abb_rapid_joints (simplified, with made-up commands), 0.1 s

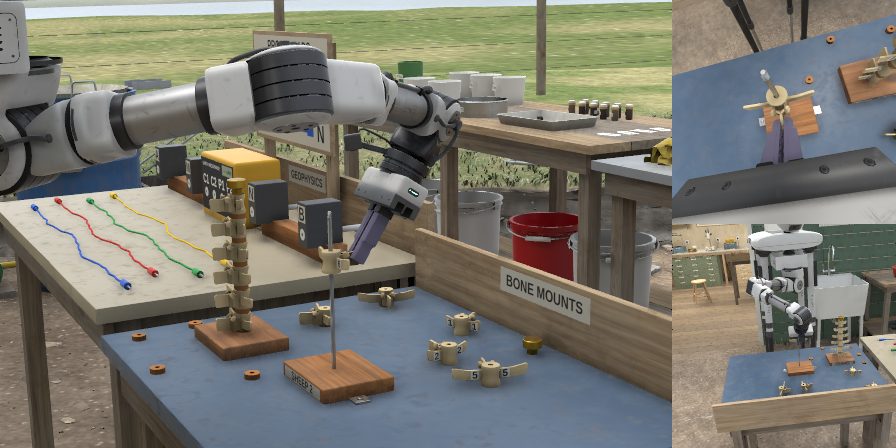R joints 51 102 -103 86 124 -104 39, 684 -83 185, -55 6 -84, 11 99 0, 3. Torso joints 670. Base. Camera -126 -1349 546, 51 83 -21, 85 -53 -3
MoveAbsJ [51.4,102.2,-103.1,86.2,123.8,-104.4,38.9], v10, fine, tool0;
g_MoveTo 2.7;
Set_torso [670.3];
Set_base [0.0,0.0,0.0];

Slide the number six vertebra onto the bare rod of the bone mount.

MoveAbsJ [50.7,99.4,-106.3,86.0,121.2,-100.9,38.1], v300, fine, tool0;
g_MoveTo 0.0;
Set_torso [668.9];
Set_base [-0.1,-0.1,0.0];
